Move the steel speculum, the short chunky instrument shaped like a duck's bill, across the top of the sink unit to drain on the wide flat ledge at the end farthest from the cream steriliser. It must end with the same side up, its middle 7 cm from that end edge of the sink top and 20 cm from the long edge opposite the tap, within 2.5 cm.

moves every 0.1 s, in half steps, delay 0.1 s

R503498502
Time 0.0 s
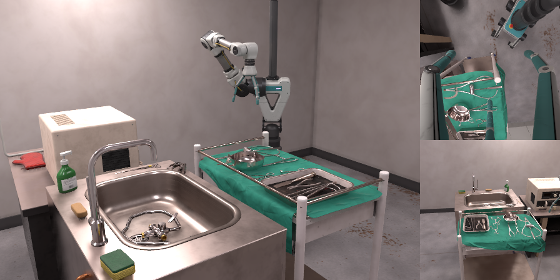C516 R557607814500600500599500485175t500404700i583548700m417548700e503521884

B501497504
B502490513
B505481525
B508471537
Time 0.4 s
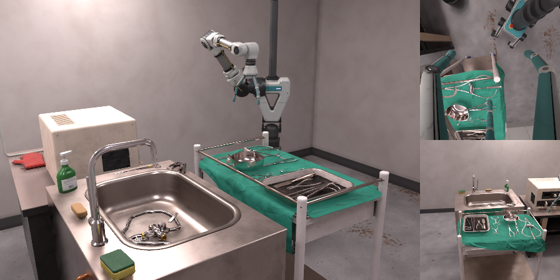C516 R558607811500600500599500489175t500404700i583548700m417548700e499522879

B511463548
B513456558
B514451565
B516448570
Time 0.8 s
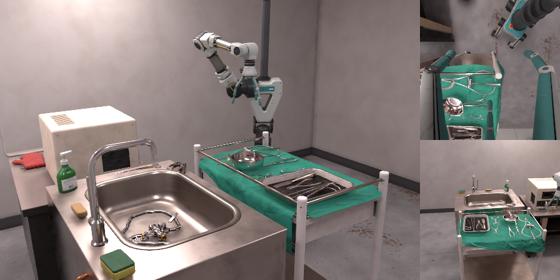C516 R555607800500600500600500509175t500404700i583548700m417548700e486522858

B517446574
B518445575
B517445574
B517448570
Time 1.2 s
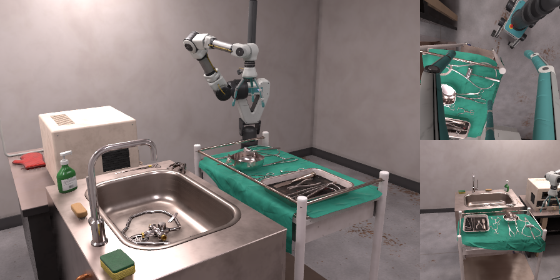C516 R556607785500600500595500531175t500404700i583548700m417548700e476522827

B515452564
B513458557
B510464548
B508472537
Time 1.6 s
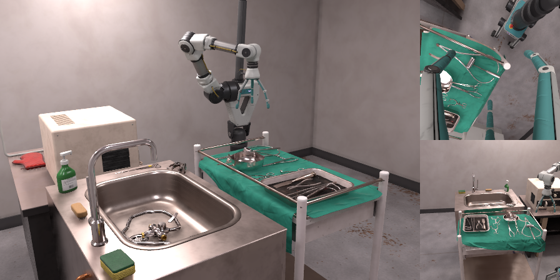C516 R559607776500600500589500545175t500404700i583548700m417548700e475521802

B505481525
B503491513
hold
hold
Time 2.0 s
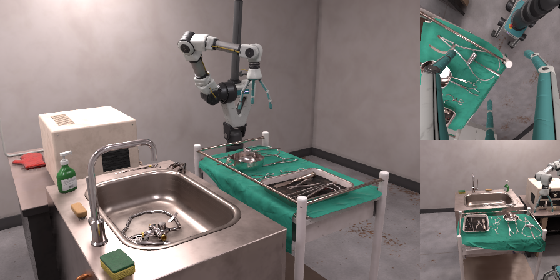C516 R560607773500600500587500550175t500404700i583548700m417548700e475521795

hold
hold
hold
R484500488500502500500t500503500i497499500m503499500e477520480 B500500500
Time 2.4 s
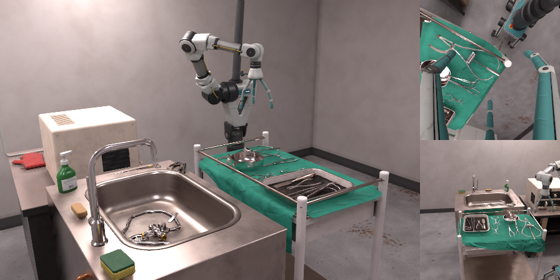C516 R561607774500600500587500549175t500404700i583548700m417548700e474521795

R472500474500504500500t500509500i492496500m508496500e465536466
R457502455500506500500t500512500i490494500m510494500e447556450
R440502437500508500500t500511500i491494500m509494500e438562453
R425504423500510500500t500511500i491494500m509494500e432562464
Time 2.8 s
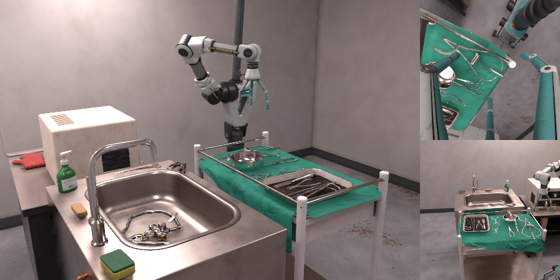C516 R553607766501600501589499546149t500419700i570540700m430540700e467528789

R415504410499512502500t500511500i491495500m509495500e434556478
R410504407499512502500t500511500i491495500m509495500e436554485
R408504403499512502500t500511500i490495500m510495500
R406504402499512502500t500511500i490495500m510495500
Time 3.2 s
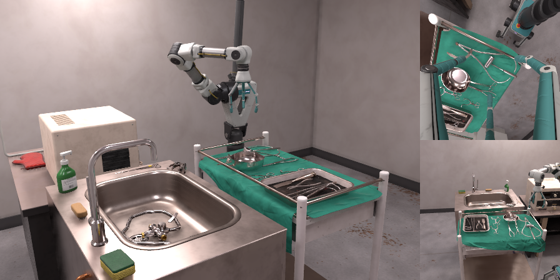C516 R540608752501600501591499541124t500433700i559534700m441534700e457537786

R406506402499512502500t500511500i490494500m510494500
R406506402499514502500t500511500i490494500m510494500
R405506403499514502500t500511500i490494500m510494500
R405504403499514502500t500512500i490494500m510494500
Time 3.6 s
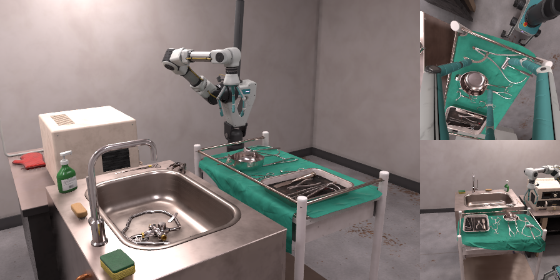C516 R522610733501600501594499533089t500450700i544526700m456526700e450544785

R405504403499514502500t500512500i490494500m510494500
R408506403499514502500t500504500i496498500m504498500
R406508402499514502500t500511498i486492498m514492498
R406510402499514502500t500503500i498499500m502499500
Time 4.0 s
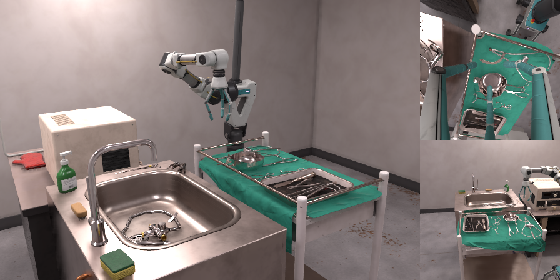C516 R506611716501600501597499525060t500463699i531518699m469518699e447548784

R406512402497514500500t500507499i493496499m507495499
R408516403496514502500t500498501i502501501m498501501
R407520404496514502500
R408528406499514502500e520532460
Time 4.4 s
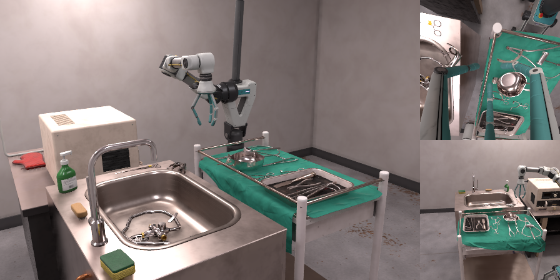C516 R492614702501600501598499519062t500462700i532519700m468518700e449551780

R412536408499514502500t500499500e525536454
R418554413499512502500e525544451
R427568425497512500500
R440576440497510500500
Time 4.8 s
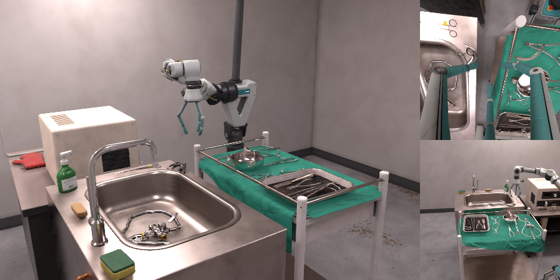C516 R478622686501600501599499511063t500461700i533519700m467519700e452557773

R454574455499510502500
R469560469498508503500
R480544480499508502500
R487524490
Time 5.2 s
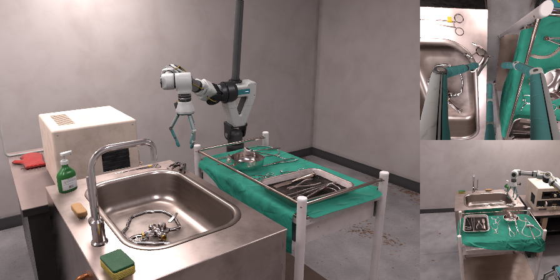C516 R471633679500600501600500506063t500461700i533519700m467519700e454562768

R494510498
hold
hold
hold
hold
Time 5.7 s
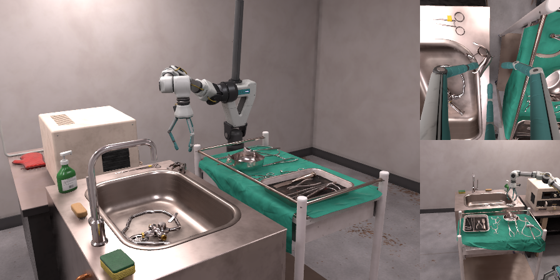C516 R470635679500600501600500505063t500461700i533519700m467519700e454563768

hold
R501496508
R503494510
hold
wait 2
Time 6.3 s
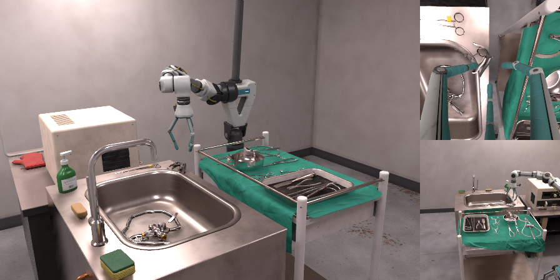C516 R470635679500600501600500505063t500461700i533519700m467519700e454563768

R500500503
R498512499497498500500
R499526492
R498546486499496502500
R498560483500496500500
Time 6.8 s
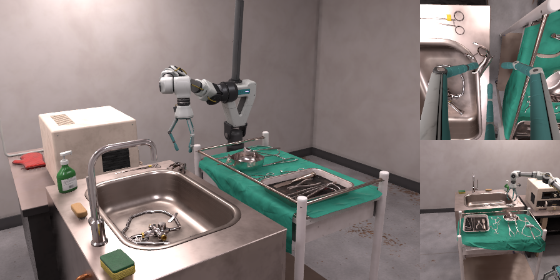C516 R470639678500600500600500506063t500461700i533519700m467519700e454564767

R498570483500496500500
R498574486498496499500
R498570493
R500560497
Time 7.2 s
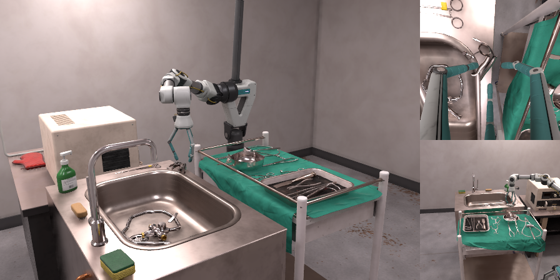C516 R469650675500600500600500508063t500461700i533519700m467519700e455569764

R500544503
R502528504
R502516504
hold
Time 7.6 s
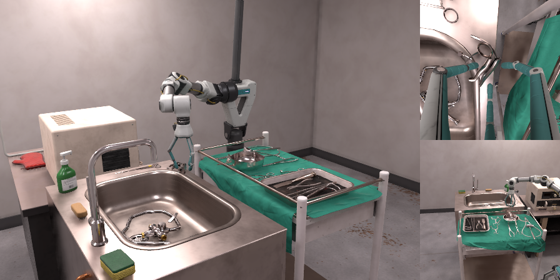C516 R469658674500600500600500508063t500461700i533519700m467519700e455572764

hold
R501496506t500503500i497498500m503498500
Rt500505500i495497500m505497500
Rt500505500
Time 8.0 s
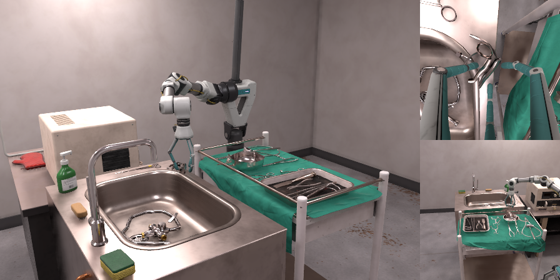C516 R469658674500600500600500508057t500464700i530517700m470517700e455572764

Rt500505500i495497500m505497500
Rt500505500i495497500m505497500
Rt500506500i495497500m505497500
Rt500501500i495497500m505497500
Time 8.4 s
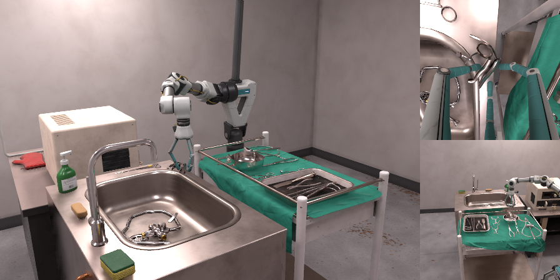C516 R469658674500600500600500508045t500470700i525514700m475514700e455572764

Rt500499500i495497500m505497500
Ri495497500m505497500
Ri495497500m505497500
Ri495497500m505497500
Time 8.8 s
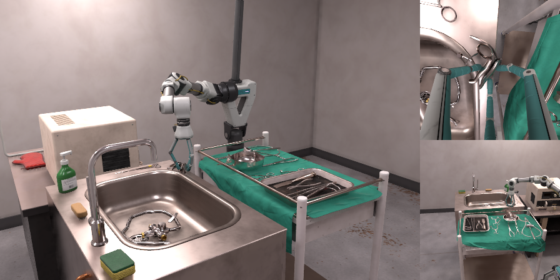C516 R469658674500600500600500508034t500470700i518510700m483510700e455572764

Ri495497500m505497500
Ri495497500m505497500
Ri494496500m505497500
Ri494496499m505497499
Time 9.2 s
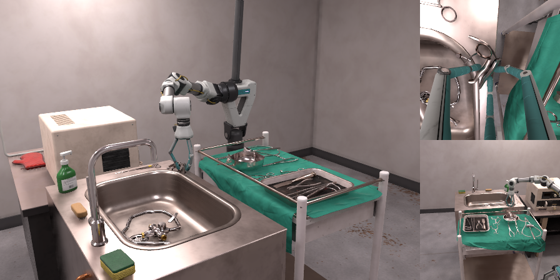C516 R469658674500600500600500508028t500469700i513508700m488507700e455572764

Ri494496499m500500499
Ri494496499
hold
Ri495496499
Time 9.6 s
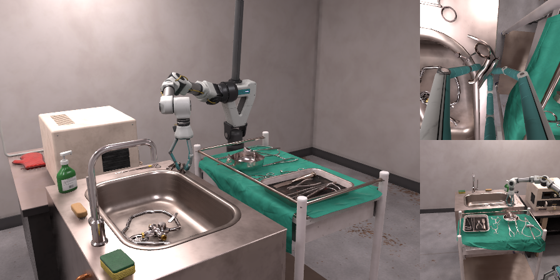C516 R469658674500600500600500508023t500469700i507505700m489507699e455572764

Rt500507498i493495497m506496498
Rt500518495i482488490m519489492
Rt500527491i472482483m529483485
Rt500527491i471481482m529484484
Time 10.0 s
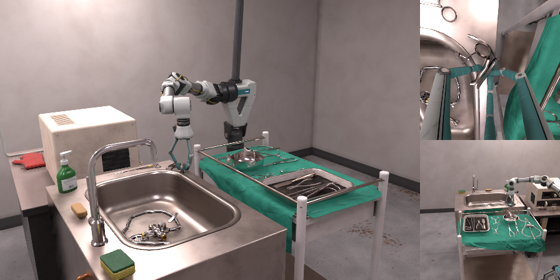C516 R469658674500600500600500508013t500473699i502504698m493503697e455572764

Ri471480482m529484484
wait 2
Rt500526492
hold
R501494506
hold
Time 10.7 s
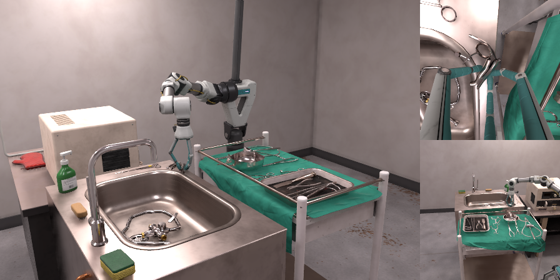C516 R469658674500600499600500508012t500474698i501504698m494504697e455572764

hold
hold
R502486504
R502474504
R502458504499506502500
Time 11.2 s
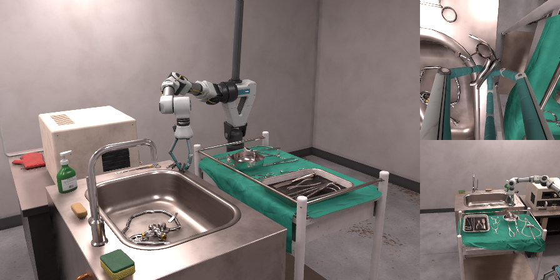C516 R469657674501600499600500508012t500474698i501504698m494504697e455571764

R501442506500512503500e512496494
R501424506502520501500e516490495
R501408506500526500500
R501394506500532500500
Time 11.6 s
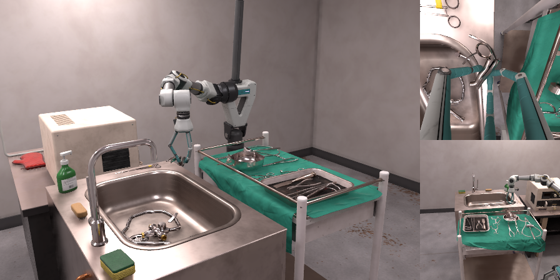C516 R469646674500600500600500499012t500474698i501504698m494504697e456568765

R500390510500536500500
R502394511502536501500
R501406516502536501500
R501422516502532501500
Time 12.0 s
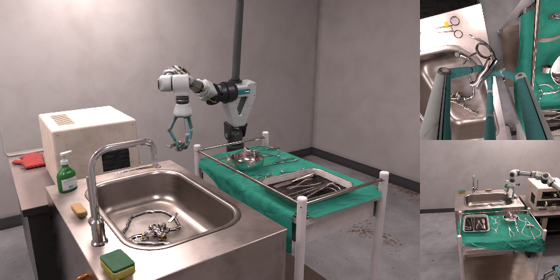C516 R469628675500600500597500476012t500474698i501504698m494504697e459562766

R501438516500526500500
R500462513500516500500
hold
hold
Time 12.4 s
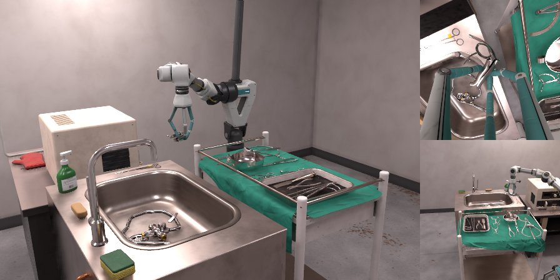C516 R469622676500600500595500467012t500474698i501504698m494504697e460559767

hold
hold
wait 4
B500503501
B499512502
